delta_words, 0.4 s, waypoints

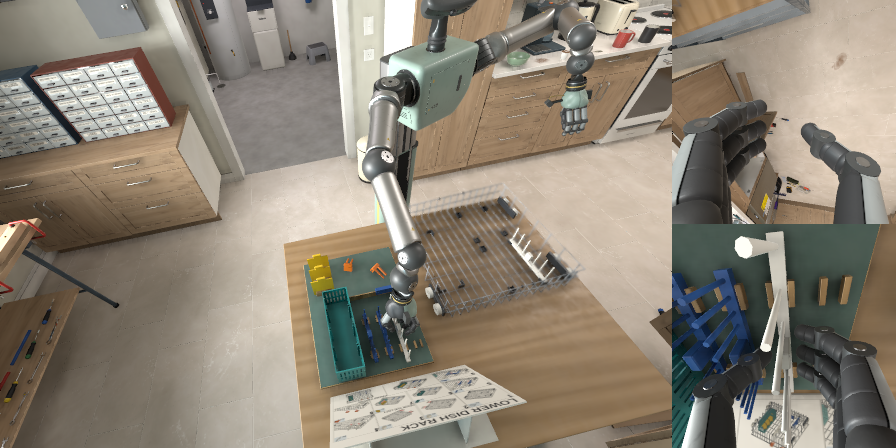R 112 966 392, -3 98 -18, 98 6 18, 24, tips 0 -22 145, 23 20 146, 0 20 146, -23 20 146. L 840 713 1050, 17 96 -23, 12 21 97, 35, tips 0 27 145, 23 -26 146, 0 -26 146, -23 -26 147. Base. Camera 1014, -7 75 66, 100 10 0

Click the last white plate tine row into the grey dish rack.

R right 0 close 6t500504500i500497500m500496500r500497500 L right 1 tipaway 0 close 1t500500500i500500500m500500500r500500500 B500500500
